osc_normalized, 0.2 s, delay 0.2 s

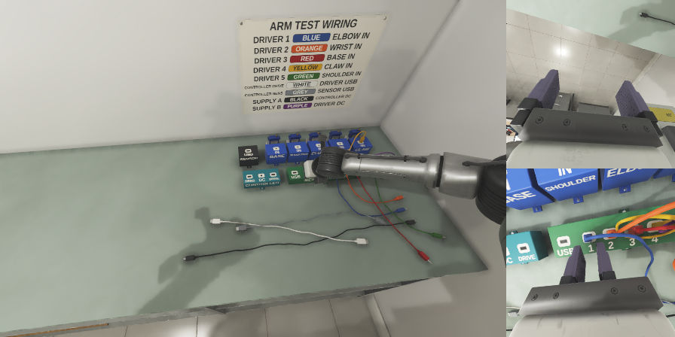R 627 -297 891, 47 -3 -88, -7 -100 0, 22. L 311 366 1218, 0 0 -100, 0 -100 0, 94. Base. Head -10 52. Camera 234 -13 1471, 61 -11 -79, -17 -98 0

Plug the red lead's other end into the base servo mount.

[-0.222, -0.177, 0.075, -0.046, 0.334, 0.069, 0.54, 0.000, 0.000, 0.000, 0.000, 0.000, 0.000, -1.00, 0.000, 0.000, 0.000, 0.000, 0.000]
